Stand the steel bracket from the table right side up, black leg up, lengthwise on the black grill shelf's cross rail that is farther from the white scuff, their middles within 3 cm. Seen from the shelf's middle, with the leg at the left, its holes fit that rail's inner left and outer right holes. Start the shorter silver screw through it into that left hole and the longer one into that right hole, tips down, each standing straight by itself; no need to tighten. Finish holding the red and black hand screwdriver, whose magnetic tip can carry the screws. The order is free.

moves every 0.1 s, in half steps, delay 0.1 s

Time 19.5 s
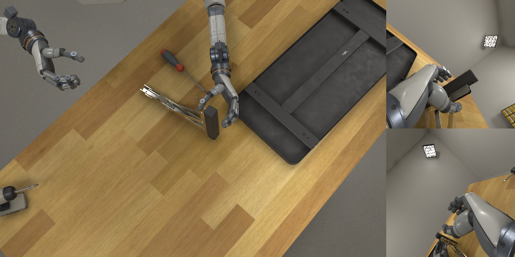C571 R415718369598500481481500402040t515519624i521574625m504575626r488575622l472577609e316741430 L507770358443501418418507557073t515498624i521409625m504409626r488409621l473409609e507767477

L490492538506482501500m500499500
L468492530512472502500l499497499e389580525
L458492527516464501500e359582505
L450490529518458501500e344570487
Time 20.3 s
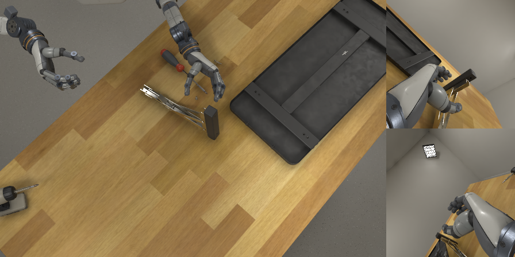C571 R415718369598500481481500402040t515519624i521574625m504575626r488575622l472577609e316741430 L496767373486519403401497514076t515498624i521408625m504408626r488408621l473407608e460787481

Le542498507
Le563498512
Le565494512
L498502498e566490509
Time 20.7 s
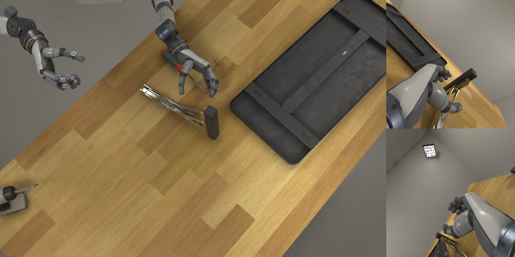C571 R415718369598500481481500402040t515519624i521574625m504575626r488575622l472577609e316741430 L494766374494522403400496506076t515499624i521408625m504408626r488408621l473407608e463787481

Le566488505
Lt500499500i500501500m500501500r500501500e563484504
L490502500504488501500e525496482
L476504500514470502500t500498500i500502500l500501500e477510445
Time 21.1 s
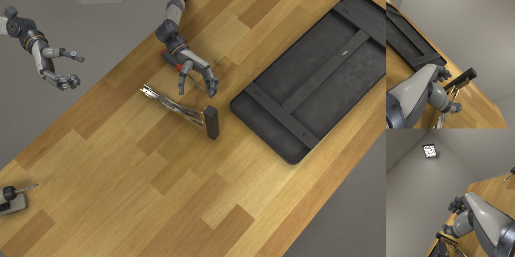C571 R415718369598500481481500402040t515519624i521574625m504575626r488575622l472577609e316741430 L494766374493522403400496506075t515498624i521408625m504408626r488408621l473407608e477784483

L467506495519458503500t500495501i500502501r500501500e458514416
L468506491521456503500t500498500i500502500m500501500r500502500l500501500e460506403
L470508491521456503500t500496500e463496399
L472510488521454503500t500492500i500504500m500502500r500502500l499498500e461486401
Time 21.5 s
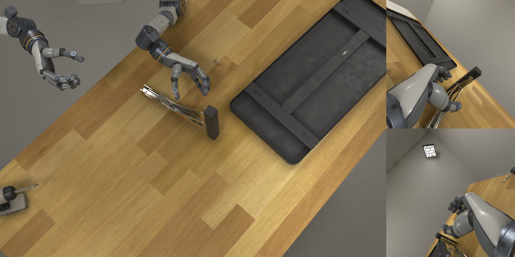C571 R415718369598500481481500402040t515519624i521574625m504575626r488575622l472577609e316741430 L489767373520533408403496478070t515495625i521410626m504409626r488409621l473412609e471786467

L474512488521454503500t500497500i500501500e448480409
L478512487521456505500r500502500e440474419
L485524482517464503500t500499500i500501500r500503500l500502500
L494542475511476502500t500493500i500504500m500502500l500502500
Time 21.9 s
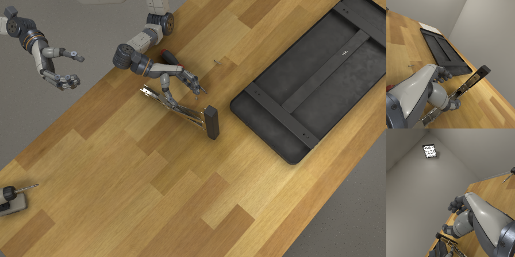C571 R415718369598500481481500402040t515519624i521574625m504575626r488575622l472577609e316741430 L484770371548547426416500445064t515490624i521412626m504411626r488411621l473410609e460782447

L500540478506490501500t500498500i500501500m500501500e496490478
L502518489502498502500t500493500i500504500m500503500
Lt500505500i501500500m500503500
hold
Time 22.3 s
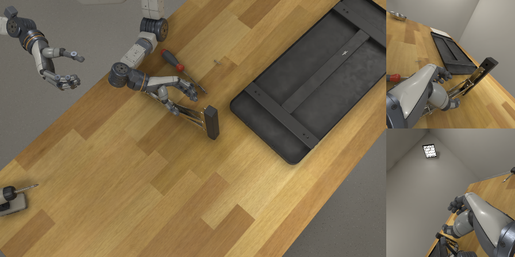C571 R415718369598500481481500402040t515519624i521574625m504575626r488575622l472577609e316741430 L483777368556551435423502436058t515486625i521415626m504412626r488414621l473412609e457779441

Lt500504500i500501500m500504500r500503500l500501500
L507510495l500502500
L517526483i500501500m500501500r500501500
L522536476500498500500t500496500i500502500m500501500r500503500l500504500
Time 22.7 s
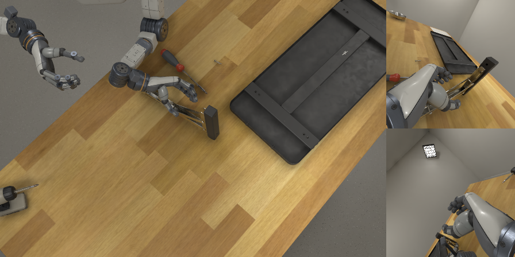C571 R415718369598500481481500402040t515519624i521574625m504575626r488575622l472577609e316741430 L484778367556551434423502436058t515490625i521416626m504417626r488416621l473413609e457779441

L524536476t501484498i500508499m500504499
L515526483t500493500i500504500m500503500
L507512493t501483497i500510499m500507499
Lt499507500i500497500m499500500
